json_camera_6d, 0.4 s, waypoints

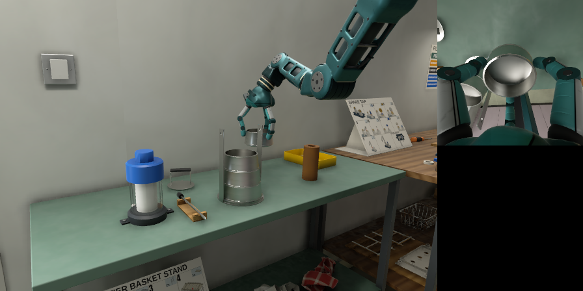R 144 -45 1050, 0 98 22, 100 1 -4, 92, tips 0 -55 152, 47 27 152, -47 27 152. Base. Camera 363, 0 -98 -22
{"arm": {"position": [0.144, -0.045, 1.050], "rotation": [0.043, -0.215, 0.976, 0.999, 0.013, -0.041], "gripper": 0.092, "thumb": [0.000, -0.055, 0.152], "index": [0.047, 0.027, 0.152], "middle": [-0.047, 0.027, 0.152]}, "base": [0.000, 0.000, 0.000]}

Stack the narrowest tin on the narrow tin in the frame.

{"arm": {"position": [0.090, -0.106, 0.930], "rotation": [0.010, -0.214, 0.977, 1.000, 0.006, -0.009], "gripper": 0.077, "thumb": [0.000, -0.047, 0.152], "index": [0.035, 0.020, 0.151], "middle": [-0.035, 0.020, 0.151]}, "base": [0.000, 0.000, 0.000]}
